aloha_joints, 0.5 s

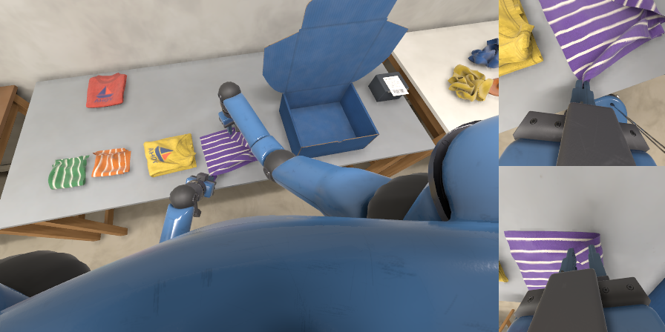R joints -18 32 63 0 -94 -1, 603 -45 837, 2 1 -100, 33 -94 0, 26. L joints -19 -24 121 5 -64 -10, 387 88 828, 49 -26 -83, -47 -88 0, 2. Torso joints 692. Base. Camera 89 -12 1594, 39 -8 -92, -20 -98 0
[-0.339, -0.411, 2.113, 0.092, -1.114, -0.168, 0.02, -0.315, 0.563, 1.097, 0.003, -1.634, -0.020, 0.28, 0.692, 0.000, 0.000, 0.000]

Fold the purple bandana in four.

[-0.338, -0.410, 2.112, 0.094, -1.115, -0.170, 0.03, -0.316, 0.588, 1.038, 0.001, -1.623, -0.018, 0.28, 0.692, 0.000, 0.000, 0.000]
